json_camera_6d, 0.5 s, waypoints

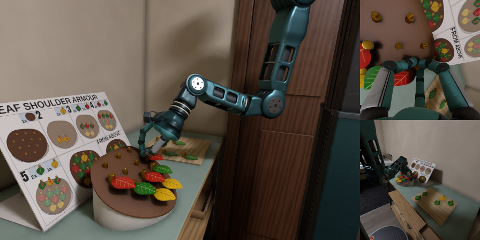R -110 90 665, -67 66 35, -7 -52 85, 7, tips 0 -16 152, 5 3 151, -12 7 151. Base. Camera 356, 5 -97 -22
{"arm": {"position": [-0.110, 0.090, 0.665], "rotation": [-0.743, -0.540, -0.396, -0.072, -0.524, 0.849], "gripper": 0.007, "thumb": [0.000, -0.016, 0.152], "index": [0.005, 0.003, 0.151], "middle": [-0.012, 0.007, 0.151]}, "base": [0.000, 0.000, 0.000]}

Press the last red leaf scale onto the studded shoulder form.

{"arm": {"position": [-0.110, 0.088, 0.665], "rotation": [-0.751, -0.530, -0.395, -0.074, -0.526, 0.847], "gripper": 0.000, "thumb": [0.000, -0.009, 0.149], "index": [-0.003, -0.002, 0.146], "middle": [-0.004, 0.002, 0.147]}, "base": [0.000, 0.000, 0.000]}
